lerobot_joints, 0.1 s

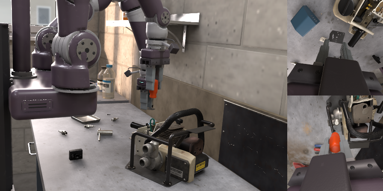R joints -14 -4 30 114 0 40 -97, 343 -117 1213, 0 0 -100, 93 36 0, 25. L joints -9 43 2 111 -3 22 -42, 447 131 1081, 3 2 -100, -81 -58 -3, 31. Torso joints 912. Base. Camera -163 -1055 1394, 44 88 -20, 90 -44 5
{"right_j1.pos": -14.3, "right_j2.pos": -4.1, "right_j3.pos": 29.8, "right_j4.pos": 114.3, "right_j5.pos": -0.1, "right_j6.pos": 39.8, "right_j7.pos": -97.0, "right_grip.pos": 27, "left_j1.pos": -9.2, "left_j2.pos": 42.9, "left_j3.pos": 2.3, "left_j4.pos": 111.3, "left_j5.pos": -3.1, "left_j6.pos": 22.1, "left_j7.pos": -42.4, "left_grip.pos": 33, "t1.pos": 912.3, "forward.pos": 0.0, "left.pos": 0.0, "turn_left.pos": 0.0}

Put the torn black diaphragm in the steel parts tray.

{"right_j1.pos": -14.4, "right_j2.pos": -4.1, "right_j3.pos": 29.8, "right_j4.pos": 114.3, "right_j5.pos": -0.2, "right_j6.pos": 39.8, "right_j7.pos": -96.9, "right_grip.pos": 0, "left_j1.pos": -1.6, "left_j2.pos": 44.3, "left_j3.pos": 3.7, "left_j4.pos": 110.8, "left_j5.pos": -5.1, "left_j6.pos": 20.3, "left_j7.pos": -41.5, "left_grip.pos": 33, "t1.pos": 912.3, "forward.pos": -0.1, "left.pos": -0.2, "turn_left.pos": 0.0}
